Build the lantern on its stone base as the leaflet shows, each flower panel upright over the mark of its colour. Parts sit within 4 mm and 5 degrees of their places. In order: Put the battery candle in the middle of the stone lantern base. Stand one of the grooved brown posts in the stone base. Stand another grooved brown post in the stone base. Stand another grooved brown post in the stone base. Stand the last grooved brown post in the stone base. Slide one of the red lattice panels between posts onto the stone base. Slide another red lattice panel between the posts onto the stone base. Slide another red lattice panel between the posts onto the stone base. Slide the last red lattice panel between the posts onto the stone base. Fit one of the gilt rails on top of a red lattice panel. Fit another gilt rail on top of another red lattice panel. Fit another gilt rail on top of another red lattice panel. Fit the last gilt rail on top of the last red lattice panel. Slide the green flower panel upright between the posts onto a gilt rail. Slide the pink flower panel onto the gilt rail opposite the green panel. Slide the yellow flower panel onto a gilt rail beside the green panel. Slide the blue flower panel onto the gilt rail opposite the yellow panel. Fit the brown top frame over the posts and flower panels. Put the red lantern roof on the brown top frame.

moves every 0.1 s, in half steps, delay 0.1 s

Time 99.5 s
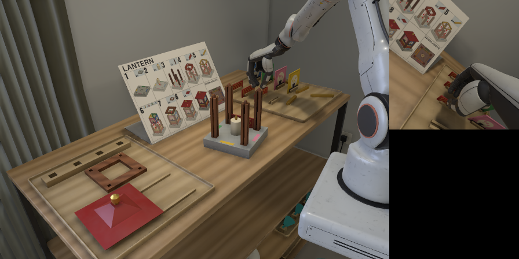C529 R563624570498600507429494570013t521549676i534584678m509583678r486557594l470555584e596514454

hold
hold
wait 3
R500496496
hold
hold
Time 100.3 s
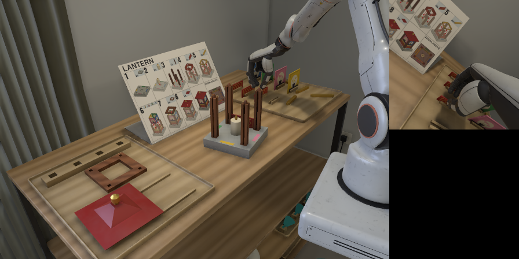C529 R563624570498600508429493570013t521549676i534584678m509583678r486557594l470555584e596513454

R500498498
hold
R500500498t500498500i499502500m500502500
R500510498
R500522498i500502500
R500530498
R500528498
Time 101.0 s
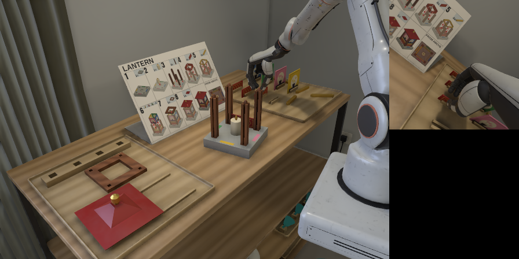C529 R563627570498600508429493570017t521547676i534586678m509585678r486557594l470555584e596514455

R500524496
R500516498
hold
R502500498500502500500
hold
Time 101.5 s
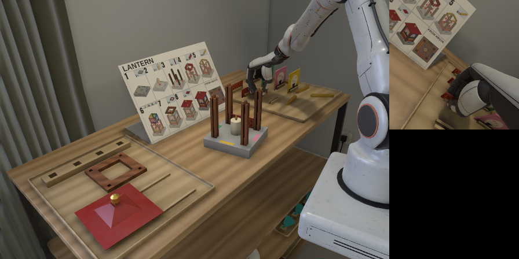C529 R563633570498600508429493570017t521547676i534586678m509585678r486557594l470555584e596517457

R500498496
hold
hold
Ri500499500m500499500
Rt501505500i500494500m500494500
hold
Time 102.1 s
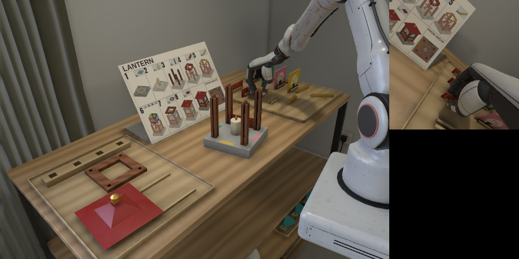C529 R563633570498600507430494571015t521548676i534584678m509584678r486557594l470555584e596517457

Ri500494499m500494499
Rt500504500i500494499m500494499
Rt500504500i500495500m500494500
Rt500504500
Rt500501500i499501500m500499500
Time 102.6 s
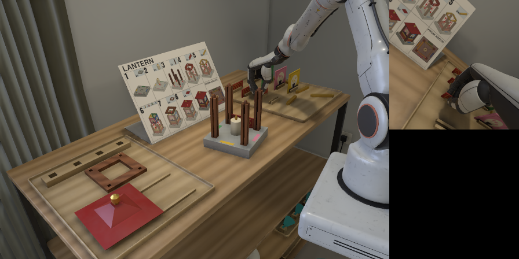C529 R563632570498600507430494571001t521553677i534576678m509576679r486557594l470555584e596516457

Rt501507497i499498498m499497497r500500498l501500499
Rt501514495i498495498m499494496r500500496l501501496
Rt502517494i498493497m499492495r500500496
R500488498r500500496l501501496
R500476498m499492496r500500496l501501497
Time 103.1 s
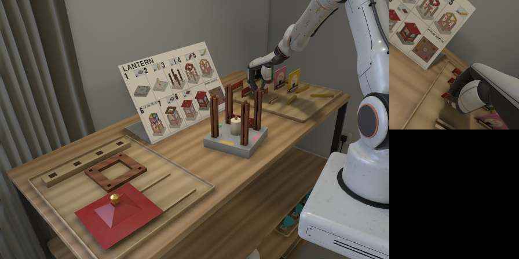C529 R563632570498600507430494571000t521555676i533576677m509575677r486557590l470556580e596516457

R499456494r500500496l501501497
R499440488500498500500r500501496l500501497
R497430468t501515495i499493498r499501496l500500497
R493428442500496500500r499501496l500501497
R487428423
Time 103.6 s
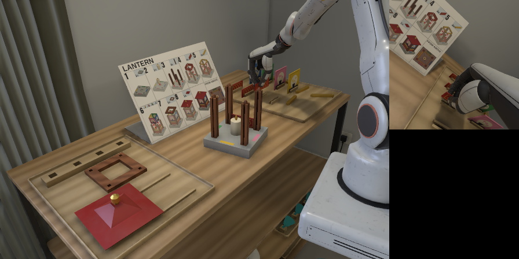C529 R562617563498600508428493570000t521555676i533576678m508575677r486558583l470558575e596508447

R484434411498494500500r500501497l500501497
R479442406498494500500
R475446400498494500500r500502498l500501498
R469452400498492498500
R465456403496492498500
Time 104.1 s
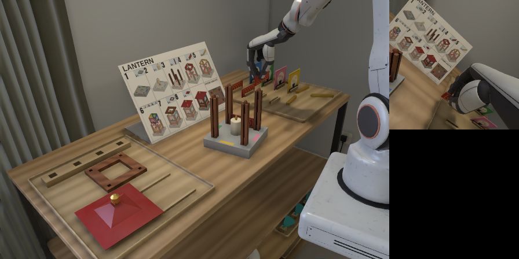C529 R556603541497600509426492566000t521555676i533576678m508575677r486559580l469559572e596497427

R459458403496492500500r499502499
R453458404496492500500
R447462406496492500500
R442464411498492500500
R436466414498492500500
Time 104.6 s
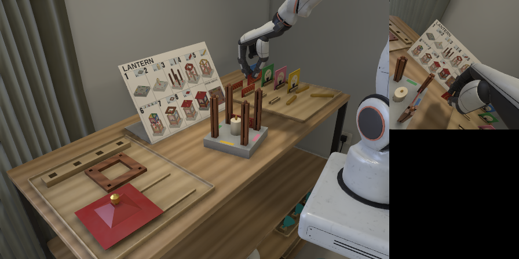C529 R542591513497600509421492561000t521555676i533576678m508575677r485561579l469559572e598491399

R430468416496492500500
R427472424496492500500
R423474431498492500500
R426480441498492502500
R433486450498492502500
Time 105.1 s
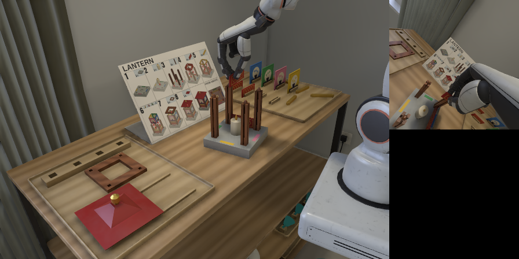C529 R522584494497600508417493555000t521555676i533576678m508575677r485561579l469559572e603491389

R449496465
R464502477498496502500
R479504488
R492502497
hold
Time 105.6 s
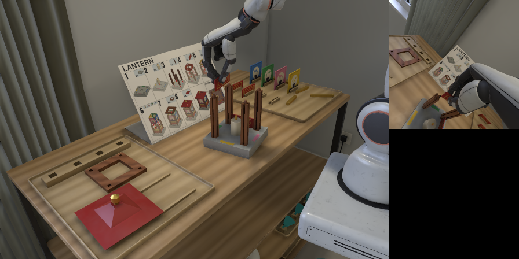C529 R513584488497600508416493553000t521555676i533576678m508575677r485561579l469559572e603491390

hold
hold
hold
hold
R502500502
hold
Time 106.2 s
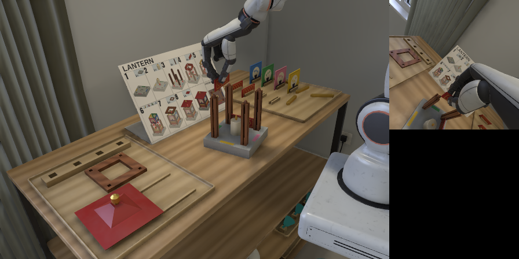C529 R513584488496600507416493553000t521555676i533576678m508575677r485561579l469559572e603491390

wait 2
R500500500
R500502502498498500500
hold
R502502504498498500500
R502504502496498500500
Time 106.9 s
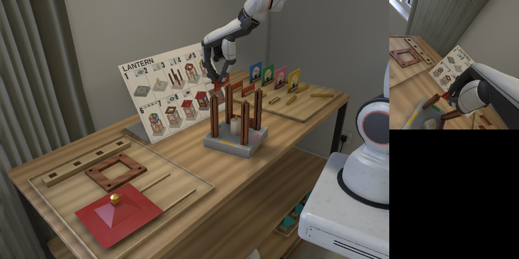C529 R513584489496600506415493552000t521555676i533576678m508575677r485561579l469559572e602491391

R500506502t500515495i499492497
R500506502498498500500
R500506500
R502508500
R502510500
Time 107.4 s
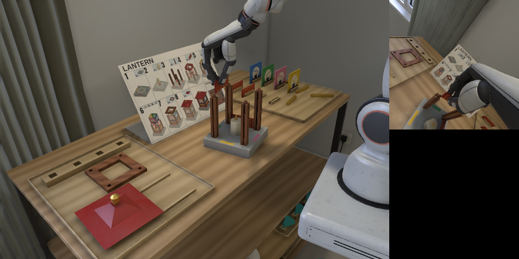C529 R513586489496600504414494551000t521555676i534575677m508575677r485561579l469559572e601491393

R502510500
R500510500
R500510500
R500508500
R502506500
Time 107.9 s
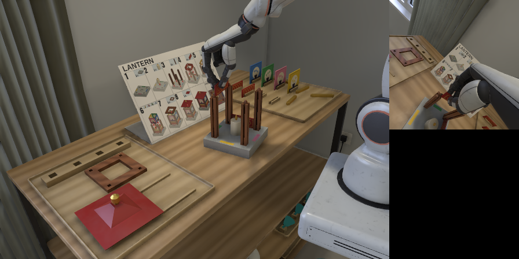C529 R513589489496600504414494551000t521555676i534575677m508575677r485561579l469559572e600491394

hold
hold
hold
hold
R500516498
R500536498
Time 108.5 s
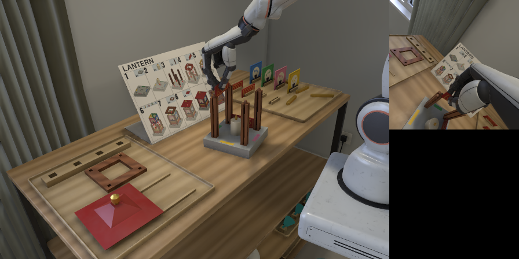C529 R513590489496600504414494551000t521555676i534575677m508575677r485561579l469559572e600491394

R500552498498502500500
R502560500
R502566500
R502570498
R502566500
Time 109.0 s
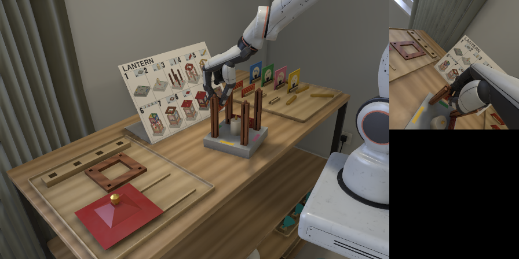C529 R513608489496600503414495552000t521555676i534575677m508575677r485561579l469559572e595491401

R502564498500502500500
R500560498
R502556498
R502540500
R502526500
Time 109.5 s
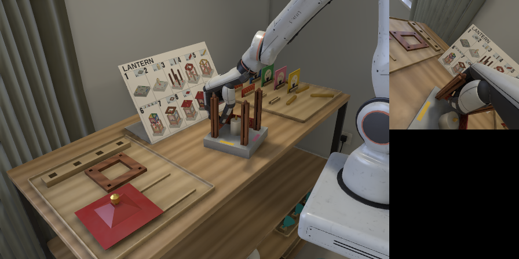C529 R513623489496600503415496552000t521555676i534575677m508575677r485561579l469559572e590492409

R502512500
hold
hold
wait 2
Rt500507498i499496499m500496499
Rt499500500i500499500m500499500
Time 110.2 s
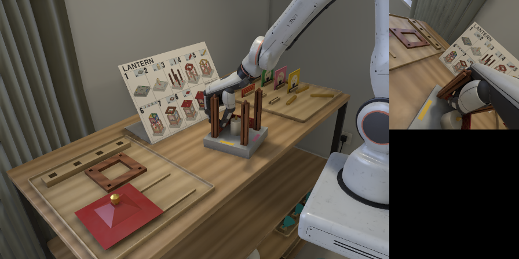C529 R513626489496600503415495552000t521555676i534575678m508575677r485561579l469559572e588493411

Rt500499500i500501500m500501500
Rt500499500i500502500m500502500
Rt500499500i500503500m500503500
Rt500498500i500503500m500503500
Rt500496500i500503500m500503500
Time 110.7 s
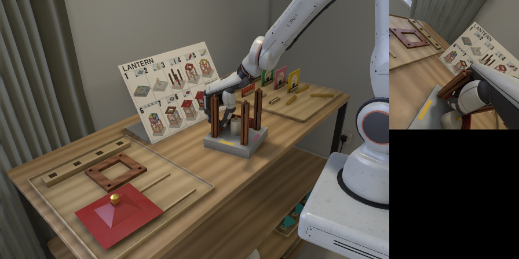C529 R513626489496600503415495552004t521553676i534578678m508578678r485561579l469559572e588493411

Rt500498500
hold
R502498500t500501500r501500500l499500500
R502492500
R502480500
R500464500
